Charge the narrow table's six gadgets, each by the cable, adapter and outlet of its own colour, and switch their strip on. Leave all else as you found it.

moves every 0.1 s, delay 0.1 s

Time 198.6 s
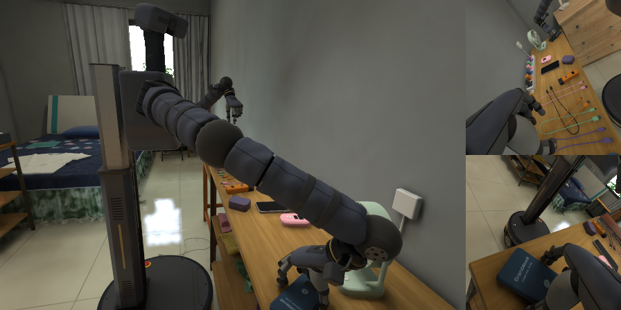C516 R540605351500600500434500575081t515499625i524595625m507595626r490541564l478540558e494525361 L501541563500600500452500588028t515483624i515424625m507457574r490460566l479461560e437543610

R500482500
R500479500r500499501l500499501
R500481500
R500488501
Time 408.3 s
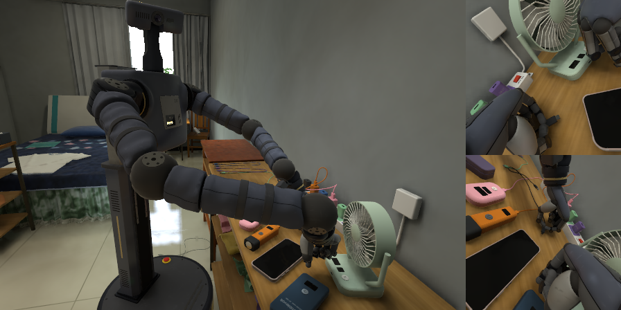C516 R550601370500600500553500585000t521544580i517547624m506543575r490540566l479534561e463541358 L564609409498599489410503544000t517463606i519449608m507456564r490458557l478459552e523542502

L498501497500506500500i503514490m500499499l501500499
L498501497499507501500
L498501497499507501500
L498501498500506500500
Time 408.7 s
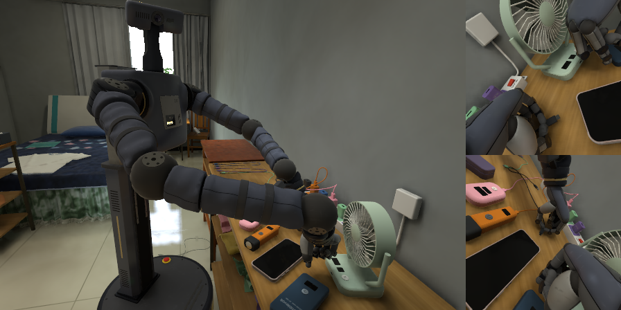C516 R550601370500600500553500585000t521544580i517547624m506543575r490540566l479534561e463541358 L563609407497599489415503552000t517463607i519449608m507455563r490457556l478458551e523542502

L497501497500506500500
L497501497499507500500
L498501497499507500500
L498501498500506500500
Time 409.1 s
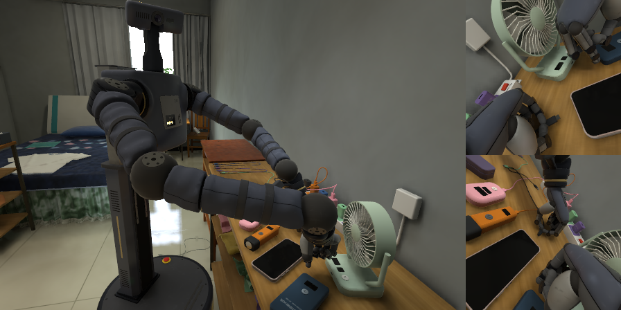C516 R550601370500600500553500585000t521544580i517547624m506543575r490540566l479534561e463541358 L562610406495599489420503560000t517463607i519449608m507455563r490457556l478458551e523542502

L498501497500506500500
L498501497499506501500
L498501497499506501500
L498501497500506500500
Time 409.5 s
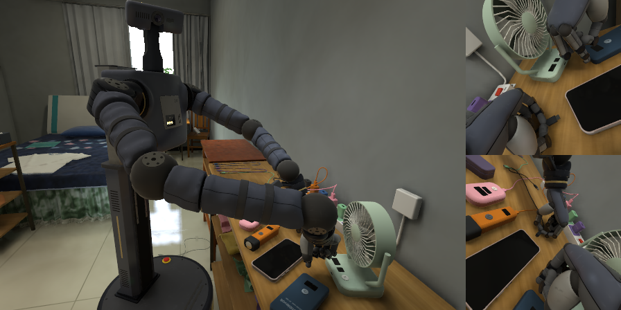C516 R550601370500600500553500585000t521544580i517547624m506543575r490540566l479534561e463541358 L561610405493599488427503568000t517463607i519449608m507455563r490457556l478458551e523542502

L498501497500506500500e500496497
hold
hold
hold
